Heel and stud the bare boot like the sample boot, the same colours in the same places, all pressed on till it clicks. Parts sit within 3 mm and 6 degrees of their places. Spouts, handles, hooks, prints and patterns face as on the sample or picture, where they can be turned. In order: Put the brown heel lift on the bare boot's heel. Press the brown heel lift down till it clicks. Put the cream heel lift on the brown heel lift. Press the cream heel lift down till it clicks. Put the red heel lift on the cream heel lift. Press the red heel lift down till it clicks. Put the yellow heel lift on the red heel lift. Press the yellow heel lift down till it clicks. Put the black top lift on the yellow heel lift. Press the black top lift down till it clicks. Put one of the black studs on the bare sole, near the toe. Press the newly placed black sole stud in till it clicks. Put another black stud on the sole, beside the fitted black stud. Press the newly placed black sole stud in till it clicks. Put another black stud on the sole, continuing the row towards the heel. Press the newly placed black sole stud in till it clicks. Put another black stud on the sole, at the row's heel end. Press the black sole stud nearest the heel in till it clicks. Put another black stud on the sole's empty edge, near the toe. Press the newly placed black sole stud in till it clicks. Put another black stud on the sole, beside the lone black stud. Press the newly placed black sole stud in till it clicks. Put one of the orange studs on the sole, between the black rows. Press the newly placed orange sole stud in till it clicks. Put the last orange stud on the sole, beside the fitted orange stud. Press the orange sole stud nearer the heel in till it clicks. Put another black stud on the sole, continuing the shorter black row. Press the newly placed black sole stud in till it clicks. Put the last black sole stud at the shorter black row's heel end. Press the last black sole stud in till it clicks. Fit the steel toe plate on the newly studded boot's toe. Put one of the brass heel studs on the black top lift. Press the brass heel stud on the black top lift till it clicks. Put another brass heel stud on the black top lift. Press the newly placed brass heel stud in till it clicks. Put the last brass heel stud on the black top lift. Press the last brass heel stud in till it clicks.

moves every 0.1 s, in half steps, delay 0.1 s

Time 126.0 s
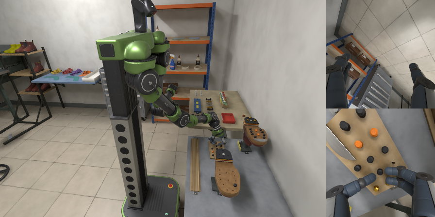C528 R596722511500600500421500561017t500482629i512516631m488517631e519633474 L506698632506588547421533449126t500575645i512426647m488426647e486652534

R500504496
R502510495
R504516494
R500516496t500504500i500496500m500495499
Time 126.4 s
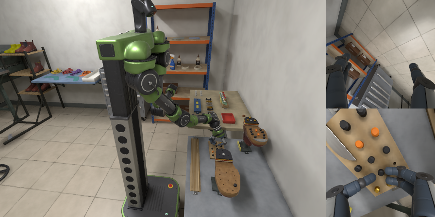C528 R597724511500600500421500561017t500482629i512516631m488517631e520632474 L506698632506588547421533449126t500575645i512426647m488426647e486652534

R499514498t500505500i500495500
R497512499i500495500m500495500
Rt500505500i500495500m500495500
R497504499t500504500i500495500m500495500
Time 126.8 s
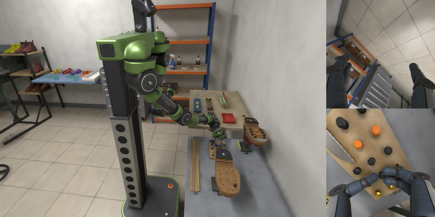C528 R597726511500600500421500561007t500488629i512511631m488512631e521631475 L506698632506588547421533449126t500575645i512426647m488426647e486652534

Rt500504501i500495500m500495500
Rt500500499i500499499m500499499
Rt500501499i500498498
Rm500499498
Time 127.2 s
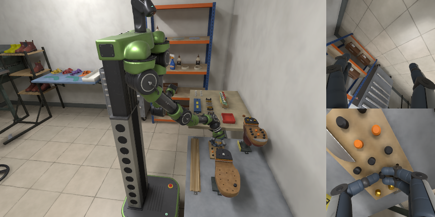C528 R597726511500600500421500561004t500489628i512510631m488510631e522631476 L506698632506588547421533449126t500575645i512426647m488426647e486652534

Rt500501500i500499499
hold
hold
R496494497
R496488497
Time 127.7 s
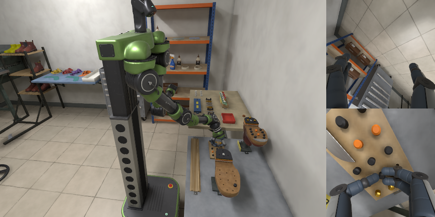C528 R597726511500600500421500561004t500489628i512510630m488510630e521631476 L506698632506588547421533449126t500575645i512426647m488426647e486652534

R496484497
R497482499m500499500
R493488503t500502499
R490492507
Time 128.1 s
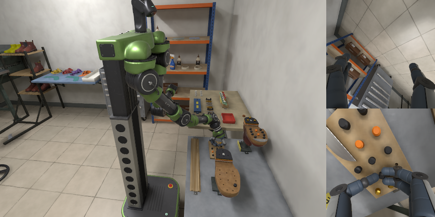C528 R597724511500600500421500561005t500488629i512510630m488510630e520633474 L506698632506588547421533449126t500575645i512426647m488426647e486652534

R489500505
R493506503
R496508500t500501500m500499500
R497506499t500499500i500501500m500501500
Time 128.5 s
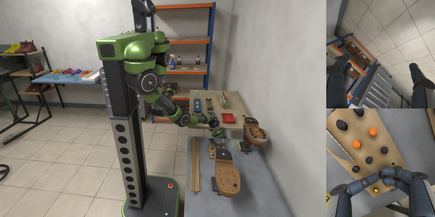C528 R596724512500600500421500561005t500489629i512510630m488510631e519633475 L506698632506588547421533449126t500575645i512426647m488426647e486652534

hold
R499502498
hold
R499500498
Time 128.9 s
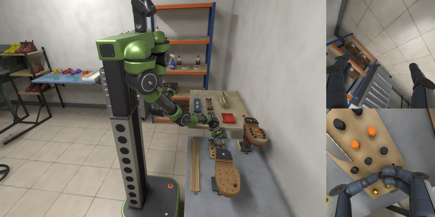C528 R596725512500600500421500561006t500488629i512511630m488511630e520632475 L506698632506588547421533449126t500575645i512426647m488426647e486652534

hold
Rt500503501
Rt500504501
Rt500499500m500499500
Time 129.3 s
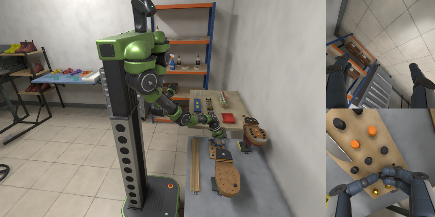C528 R596725512500600500421500561006t500488629i512511630m488511631e520632475 L506698632506588547421533449126t500575645i512426647m488426647e486652534

Rt500500498i500498499m500498499
hold
Rt500502499i500497499m500498499
hold
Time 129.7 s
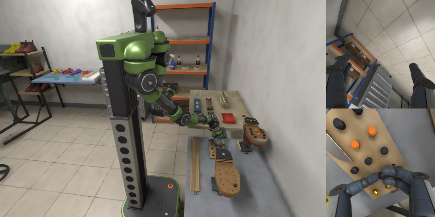C528 R596725512500600500421500561005t500488628i512511630m488510630e520632475 L506698632506588547421533449126t500575645i512426647m488426647e486652534

hold
R498480496
R498462492
R500440471500502500500
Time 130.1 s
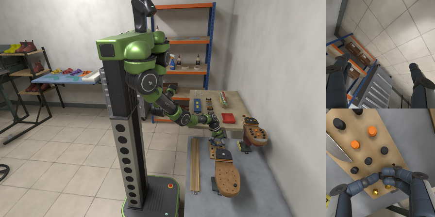C528 R596724512500600500421500561005t500488629i512510630m488510630e518634474 L506698632506588547421533449126t500575645i512426647m488426647e486652534

R499424447500504500500
R501414422500506500500
R503408403500506500500
R503408394500506500500m500498500
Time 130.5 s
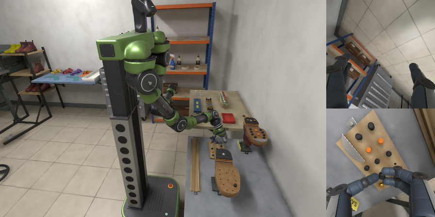C528 R596714505500600500422500563005t500488629i512510630m488510630e513639467 L506698632506588547421533449126t500575645i512426647m488426647e486652534

R503408390500508500500
R503408390500508500500t500502499
R505408389500508500500
R505408389498506501500
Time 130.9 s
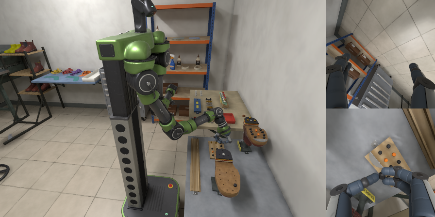C528 R597699488500600501425500566005t500488629i512510630m488510631e508645458 L506698632506588547421533449126t500575645i512426647m488426647e486652534

R505408389498506501500
R503410390498506501500
R503410390500508500500
R502410388500508500500
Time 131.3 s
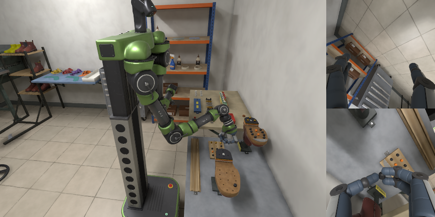C528 R598682467500600500427500569005t500488629i512510630m488510631e507646450 L506698632506588547421533449126t500575645i512426647m488426647e486652534

R500412387
R496420385498506501500
R489428379498506501500
R480440374498508501500
